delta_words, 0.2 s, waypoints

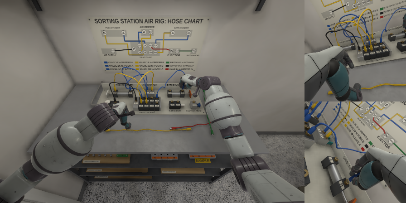R 242 569 731, 1 88 47, -60 -37 71, 0, tips 18 49 152, 36 69 156, 8 61 152. L -133 550 409, 24 96 11, 26 5 -97, 35, tips 23 -20 140, 23 -96 142, 9 -54 93. Base. Head 0 45. Camera 666, 0 71 71, 100 0 0

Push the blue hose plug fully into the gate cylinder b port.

R down 6t506522492i495485494m500493496 L right 0 open 1t500501500i500500500m500499500 B500500500
